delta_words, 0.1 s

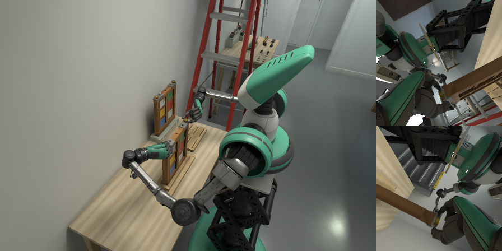R 34 824 1093, -77 25 -59, 61 -1 -80, 20, tips 15 23 124, 15 72 125, 7 44 70, -10 41 61, -22 39 55. L -69 824 870, 23 24 95, -97 -1 23, 20, tips 15 -23 125, 15 -72 126, 6 -44 70, -10 -40 61, -22 -39 56. Base. Camera 1158, 3 62 78, 100 -5 0

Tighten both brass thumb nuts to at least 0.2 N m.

R right 0 ccw 7 close 1t500500500i500498500m499499503r501499503l500500503 L right 0 ccw 6 close 1t500500500i500501500m500500503r500502503l500500504 B500500500
